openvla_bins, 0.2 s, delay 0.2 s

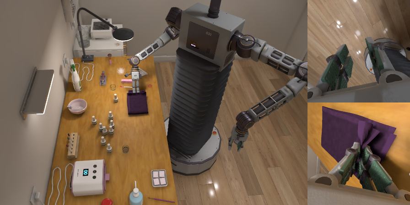R -139 -92 2091, 5 99 10, -12 -9 99, 7. L 478 257 1576, -3 71 71, -98 -15 11, 41. Camera 2219, 3 -70 -71

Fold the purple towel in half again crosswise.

128 128 128 128 128 128 10 128 128 128 128 128 128 93
